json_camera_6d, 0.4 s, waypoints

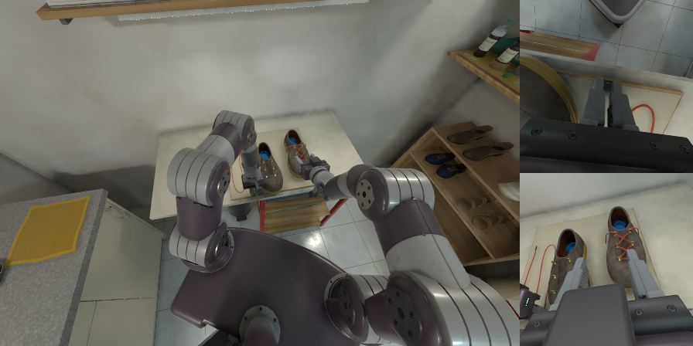R 187 -58 783, -17 -49 85, 98 -16 11, 56. L -29 92 906, 2 61 79, -98 16 -10, 11. Base. Camera 1744, 0 -54 -84
{"right": {"position": [0.187, -0.058, 0.783], "rotation": [-0.080, -0.857, -0.510, 0.982, -0.156, 0.108], "gripper": 0.056}, "left": {"position": [-0.029, 0.092, 0.906], "rotation": [0.185, 0.774, -0.606, -0.982, 0.159, -0.097], "gripper": 0.011}, "base": [0.000, 0.000, 0.000]}

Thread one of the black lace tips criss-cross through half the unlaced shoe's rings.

{"right": {"position": [0.187, -0.058, 0.782], "rotation": [-0.080, -0.857, -0.509, 0.982, -0.156, 0.107], "gripper": 0.056}, "left": {"position": [-0.029, 0.093, 0.914], "rotation": [0.189, 0.773, -0.606, -0.982, 0.162, -0.099], "gripper": 0.011}, "base": [0.000, 0.000, 0.000]}
